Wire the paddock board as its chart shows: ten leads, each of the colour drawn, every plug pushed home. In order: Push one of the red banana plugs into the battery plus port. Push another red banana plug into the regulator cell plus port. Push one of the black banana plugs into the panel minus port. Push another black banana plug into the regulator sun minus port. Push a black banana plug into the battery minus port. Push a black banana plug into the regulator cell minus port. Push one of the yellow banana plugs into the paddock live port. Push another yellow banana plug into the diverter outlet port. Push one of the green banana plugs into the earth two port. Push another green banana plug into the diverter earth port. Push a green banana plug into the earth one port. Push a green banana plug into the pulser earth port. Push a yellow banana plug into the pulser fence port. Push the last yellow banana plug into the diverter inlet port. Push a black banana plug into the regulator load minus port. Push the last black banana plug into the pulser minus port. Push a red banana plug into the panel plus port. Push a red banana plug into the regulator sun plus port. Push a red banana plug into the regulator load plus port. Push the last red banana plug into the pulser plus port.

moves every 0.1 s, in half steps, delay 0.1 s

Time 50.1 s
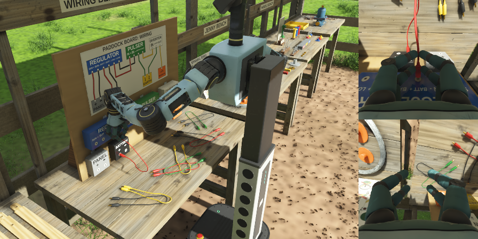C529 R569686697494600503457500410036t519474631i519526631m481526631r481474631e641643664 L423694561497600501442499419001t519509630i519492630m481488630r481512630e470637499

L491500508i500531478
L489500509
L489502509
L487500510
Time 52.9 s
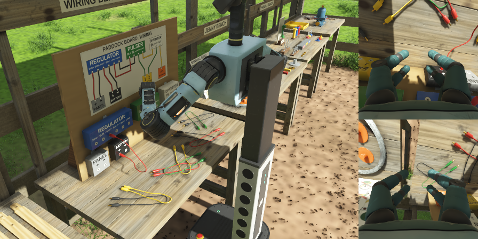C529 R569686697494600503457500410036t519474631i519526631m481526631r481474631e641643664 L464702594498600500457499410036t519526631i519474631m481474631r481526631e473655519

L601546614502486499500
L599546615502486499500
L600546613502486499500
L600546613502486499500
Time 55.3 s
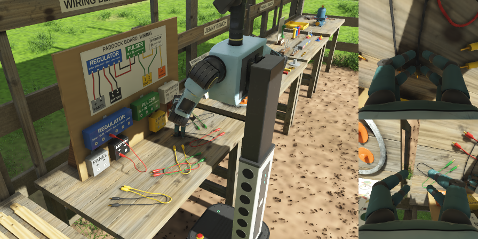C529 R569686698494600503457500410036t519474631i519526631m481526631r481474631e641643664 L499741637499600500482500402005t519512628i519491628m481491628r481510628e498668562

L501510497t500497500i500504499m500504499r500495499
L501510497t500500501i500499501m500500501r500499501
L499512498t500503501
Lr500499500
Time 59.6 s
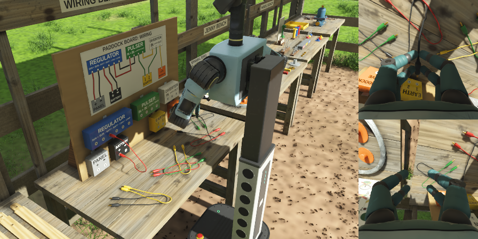C529 R569686698494600503457500410036t519474631i519526631m481526631r481474631e641643664 L524701631497600502478501402000t519509629i519492629m481488631r481511631e498667563

L556346481497514499500e405374603
L536340483495514499500e419358598
L526336485495516499500e439350585
L518332487496516498500e454344572
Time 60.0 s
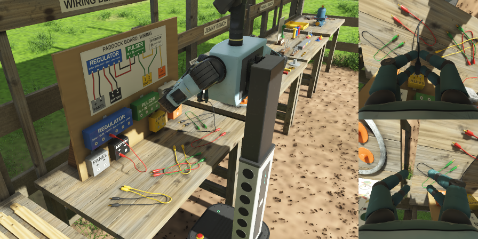C529 R569686698494600503457500410036t519474631i519526631m481526631r481474631e641643664 L533675629497600502471501404000t519509629i519492629m481488631r481511631e483645579

L513332490498516497500e469346558
L507332491498514497500e475346540
L505334492498514497500e483334526
L500344493497512499500e489332509
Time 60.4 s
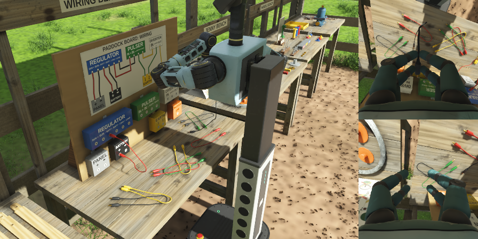C529 R569686698494600503457500410036t519474631i519526631m481526631r481474631e641643664 L535646628499600502462501407000t519509629i519492629m481488631r481511631e478619587

L503360493497510499500e498344497
L503386493e501372486
L503414493499504498500e505406485
L501448495e504442488
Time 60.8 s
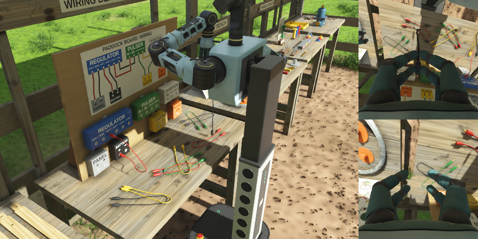C529 R569686698494600503457500410036t519474631i519526631m481526631r481474631e641643664 L535622628499600500457500410000t519509629i519492629m481488631r481511631e478595586

Le504474495
hold
hold
hold
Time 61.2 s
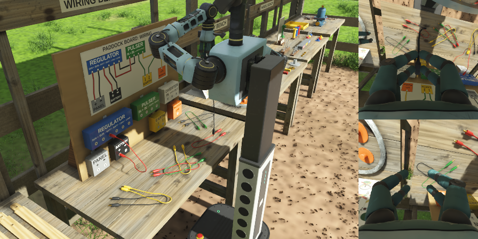C529 R569686698494600503457500410036t519474631i519526631m481526631r481474631e641643664 L535619628500600500457500410000t519509629i519492629m481487631r481511631e478592585

hold
hold
hold
hold
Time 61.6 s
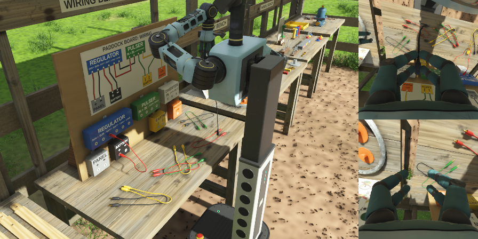C529 R569686698494600503457500410036t519474631i519526631m481526631r481474631e641643664 L535619628500600500457500410000t519509629i519492629m481487631r481511631e478592585

hold
L501500495
hold
hold
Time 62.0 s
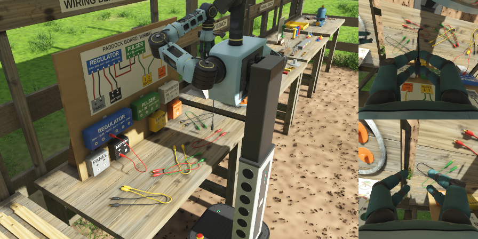C529 R569686698494600503457500410036t519474631i519526631m481526631r481474631e641643664 L535619628500600500457500410000t519509629i519492629m481487631r481511631e478592585

L500498496
hold
hold
hold
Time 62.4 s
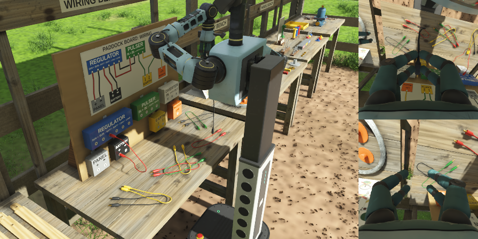C529 R569686698494600503457500410036t519474631i519526631m481526631r481474631e641643664 L535619627500600500457500410000t519509629i519492629m481487631r481511631e478592585

hold
hold
hold
Li500523487
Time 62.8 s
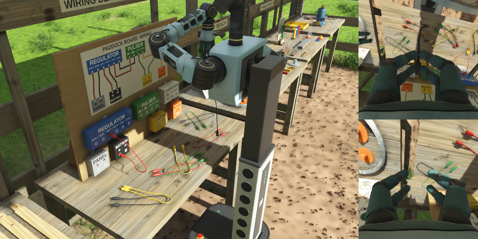C529 R569686698494600503457500410036t519474631i519526631m481526631r481474631e641643664 L535619627500600500457500410001t519509629i519492629m481487631r481511631e478592585

hold
hold
hold
hold
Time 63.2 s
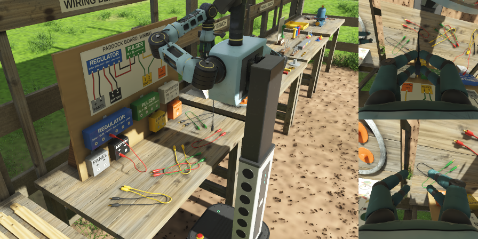C529 R569686698494600503457500410036t519474631i519526631m481526631r481474631e641643664 L535619627500600500457500410001t519509629i519492629m481487631r481511631e478592585

hold
hold
hold
hold
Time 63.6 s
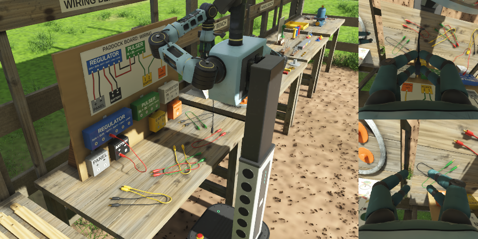C529 R569686698494600503457500410036t519474631i519526631m481526631r481474631e641643664 L535619627500600500457500410001t519509629i519492629m481487631r481511631e478592585

hold
hold
hold
hold
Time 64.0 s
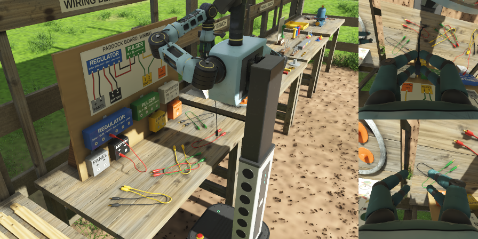C529 R569686698494600503457500410036t519474631i519526631m481526631r481474631e641643664 L535619627500600500457500410001t519509629i519492629m481487631r481511631e478592585

hold
hold
hold
hold
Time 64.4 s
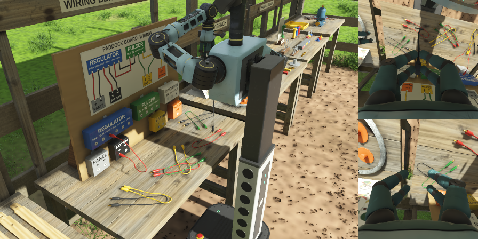C529 R569686698494600503457500410036t519474631i519526631m481526631r481474631e641643664 L535619627500600500457500410001t519509629i519492629m481487631r481511631e478592585

hold
hold
hold
hold
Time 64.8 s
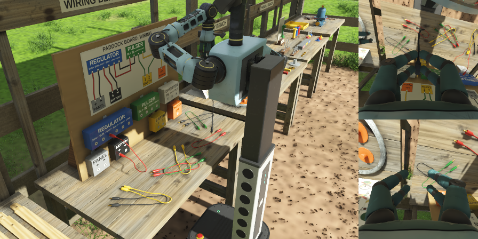C529 R569686698494600503457500410036t519474631i519526631m481526631r481474631e641643664 L535619627500600500457500410001t519509629i519492629m481487631r481511631e478592585

hold
hold
hold
hold
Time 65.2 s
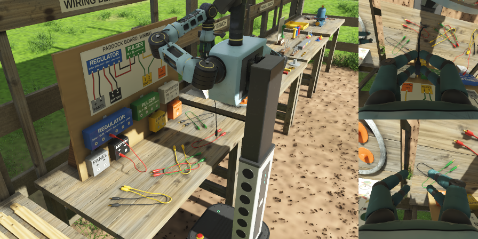C529 R569686698494600503457500410036t519474631i519526631m481526631r481474631e641643664 L535619627500600500457500410001t519509629i519492629m481487631r481511631e478592585

hold
hold
hold
hold
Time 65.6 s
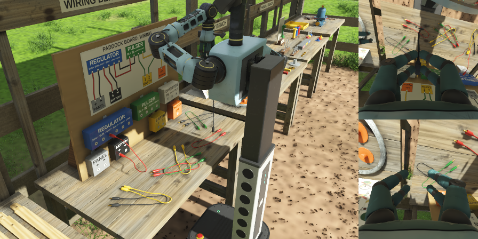C529 R569686698494600503457500410036t519474631i519526631m481526631r481474631e641643664 L535619627500600500457500410001t519509629i519492629m481487631r481511631e478592585

hold
hold
hold
hold
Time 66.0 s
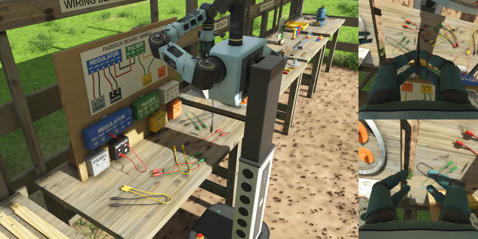C529 R569686698494600503457500410036t519474631i519526631m481526631r481474631e641643664 L535619627500600500457500410001t519509629i519492629m481487631r481511631e478592585

hold
hold
hold
hold
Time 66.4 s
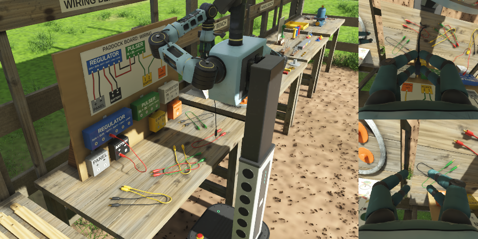C529 R569686698494600503457500410036t519474631i519526631m481526631r481474631e641643664 L535619627500600500457500410001t519509629i519492629m481487631r481511631e478592585

hold
hold
hold
hold
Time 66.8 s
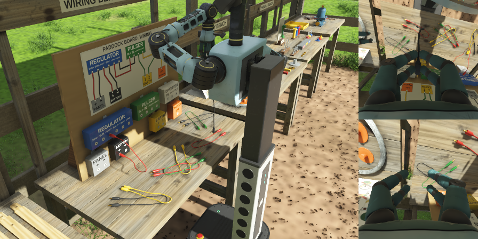C529 R569686698494600503457500410036t519474631i519526631m481526631r481474631e641643664 L535619627500600500457500410001t519509629i519492629m481487631r481511631e478592585

hold
hold
hold
hold
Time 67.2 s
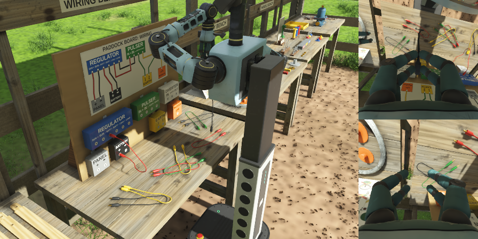C529 R569686698494600503457500410036t519474631i519526631m481526631r481474631e641643664 L535619627500600500457500410001t519509629i519492629m481487631r481511631e478592585

hold
hold
hold
hold
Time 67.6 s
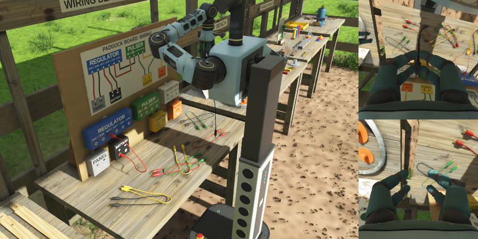C529 R569686698494600503457500410036t519474631i519526631m481526631r481474631e641643664 L535619627500600500457500410001t519509629i519492629m481487631r481511631e478592585

L482500481e482484478
L459500462e460470449
L428500438500502500500e438456411
L405502419e428454380
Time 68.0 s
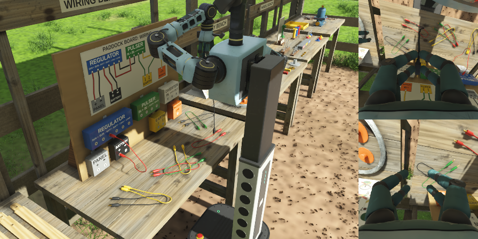C529 R569686698493600503457500410036t519474631i519526631m481526631r481474631e641643664 L531619624499600500457500410001t519509629i519492629m481487631r481511631e472588577

L388510406500502500500e426464356
L382518400500504500500e432482343
L381528399e439514343
L381538399498504501500e450542346
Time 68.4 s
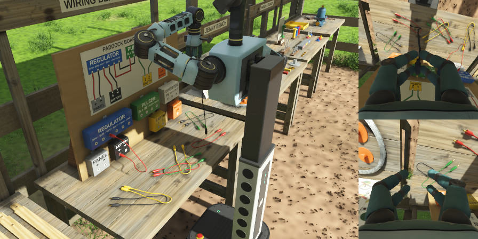C529 R569686698494600503457500410036t519474631i519526631m481526631r481474631e641643664 L512621609500600502455501411001t519509629i519492629m481487631r481511631e460585551

L381544399499504503500e464560347
L381550399498504504500e481566344
L382552400498504504500e499566342
L382556400498504504500e519564344
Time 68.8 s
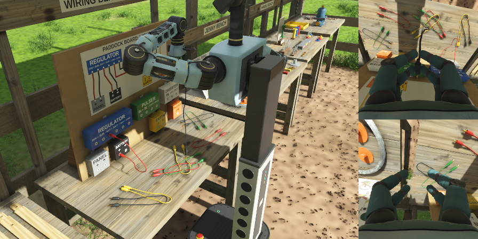C529 R569686698493600503457500410036t519474631i519526631m481526631r481474631e641643664 L492629592499600502453501412001t519509629i519492629m481487631r481511631e455596524

L385562401499506503500e539558346
L387568404
L391578407499506503500
L396586411
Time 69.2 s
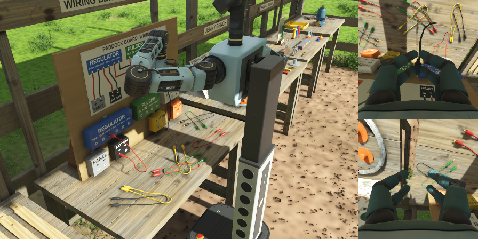C529 R569686697494600503457500410036t519474631i519526631m481526631r481474631e641643664 L472640576499600503450502413001t519509629i519492629m481487631r481511631e464605499

L400596415498506504500
L406606421
L414616426499506505500
L420624432
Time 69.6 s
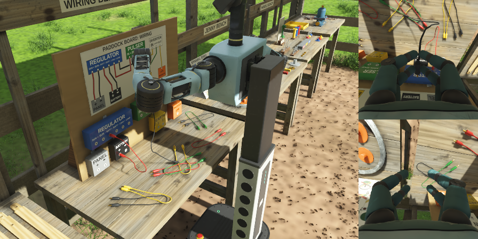C529 R569686697494600503457500410036t519474631i519526631m481526631r481474631e641643664 L454660560499600502447501415001t519509629i519492629m481487631r481510631e474609486

L427630436500506504500
L436636443
L444642449499504503500
L449646454500504504500
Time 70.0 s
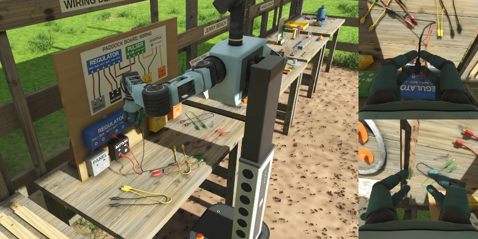C529 R569686697494600503457500410036t519474631i519526631m481526631r481474631e641643664 L442683551498600503445501416001t519509629i519492629m481487631r481510631e477611483

L452650459500504504500
L451650461500506504500
L449650465
L448646471499504503500
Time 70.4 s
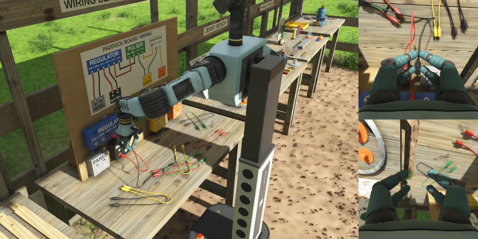C529 R569686697494600503457500410036t519474631i519526631m481526631r481474631e641643664 L433708544498600503443501418001t519509629i519492629m481487631r481511631e473616488

L440632482e458548562
L435612497499502503500
L434574514500502504500
L444540527
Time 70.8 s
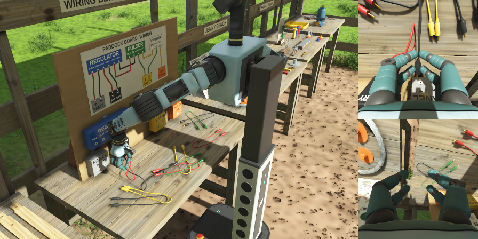C529 R569686697494600503457500410036t519474631i519526631m481526631r481474631e641643664 L422728543498600503442501419001t519509629i519492629m481487631r481510631e465625499

L463516524
L482504513
hold
hold
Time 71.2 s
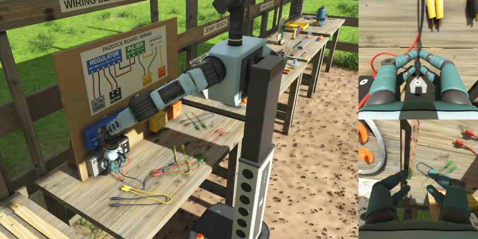C529 R569686697494600503457500410036t519474631i519526631m481526631r481474631e641643664 L418730546497600503442500419001t519509629i519492629m481487631r481510631e463627504

hold
hold
hold
L501500502
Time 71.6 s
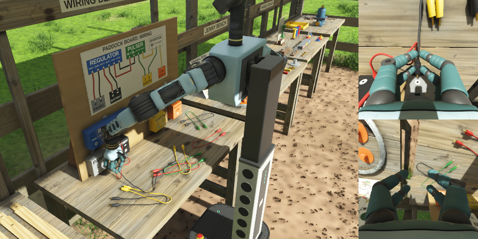C529 R569686697494600503457500410036t519474631i519526631m481526631r481474631e641643664 L418730546496600503442500419001t519509629i519492629m481487631r481510631e463627504

hold
hold
hold
L500498500
L497498502
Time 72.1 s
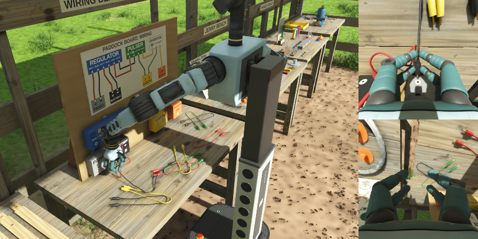C529 R569686697494600503457500410036t519474631i519526631m481526631r481474631e641643664 L417731546496600503442500419001t519509629i519492629m481487631r481510631e463627504

L494498506
L492500507
L491500508498498501500
L491500508
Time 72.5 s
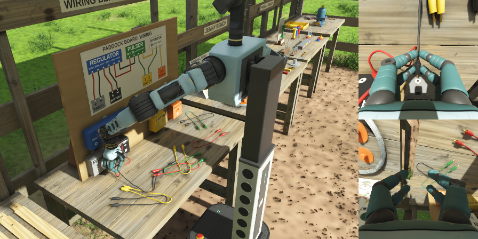C529 R569686697494600503457500410036t519474631i519526631m481526631r481474631e641643664 L416731547496600503442500419001t519509629i519492629m481487631r481510631e463628505

L489500509
L490500506
L492500507
L491498505
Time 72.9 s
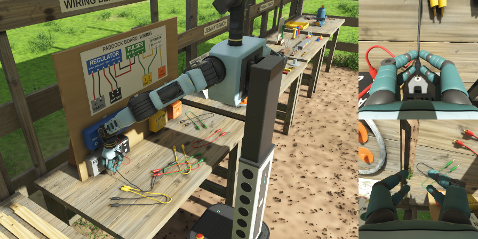C529 R569686697494600503457500410036t519474631i519526631m481526631r481474631e641643664 L414731549496600502442500418001t519509629i519492629m481487631r481510631e462629508

L492498507
L491498505
hold
L502500499
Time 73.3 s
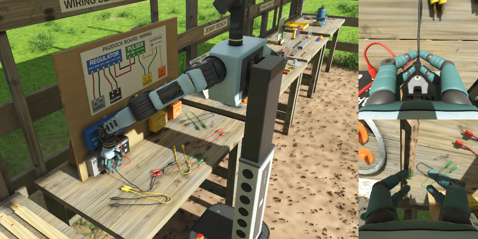C529 R569686697494600503457500410036t519474631i519526631m481526631r481474631e641643664 L413731549496600502442499418001t519509629i519492629m481487631r481510631e462629509

hold
hold
hold
hold
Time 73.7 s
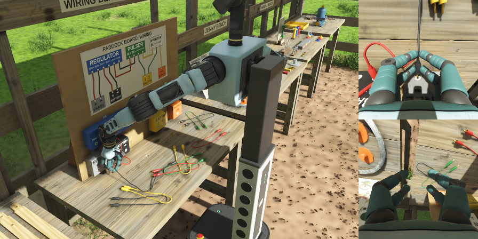C529 R569686697494600503457500410036t519474631i519526631m481526631r481474631e641643664 L413731549496600502442499418001t519509629i519492629m481487631r481510631e462629508

hold
hold
L503498498
L507498496502500499500
L507498496503498501500
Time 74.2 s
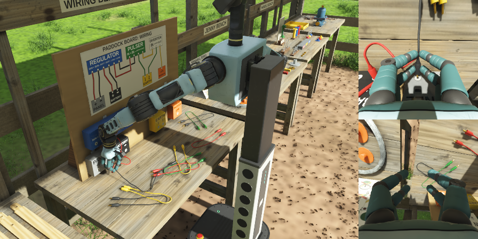C529 R569686697494600503457500410036t519474631i519526631m481526631r481474631e641643664 L414731549496600502442500418001t519509629i519492629m481487631r481510631e462629508

L508498498504496502500
L504498500
hold
L500498500501500502500
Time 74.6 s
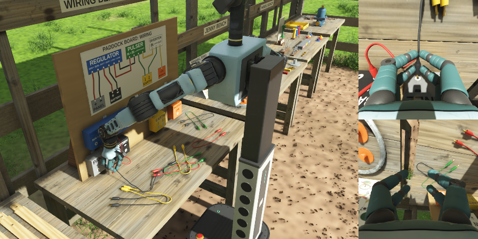C529 R569686697494600503457500410036t519474631i519526631m481526631r481474631e641643664 L414731549495600504444500417001t519509629i519492629m481487631r481510631e462629506

hold
hold
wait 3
L504500500
hold
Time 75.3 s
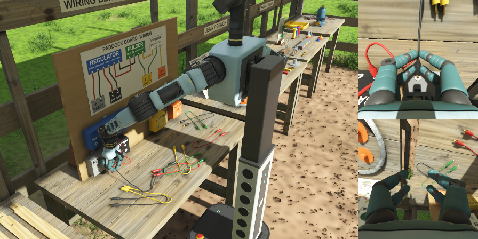C529 R569686697494600503457500410036t519474631i519526631m481526631r481474631e641643664 L414731549494600504444500417001t519509629i519492629m481487631r481510631e462629506

hold
L502498499
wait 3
L499500498
L497500499t500485492
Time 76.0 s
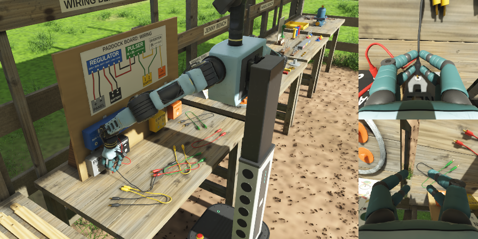C529 R569686697494600503457500410036t519474631i519526631m481526631r481474631e641643664 L414731549494600504444500417001t519509629i519492629m481487631r481510631e462629506

L495500503
L494498506
L492498507
L494498506
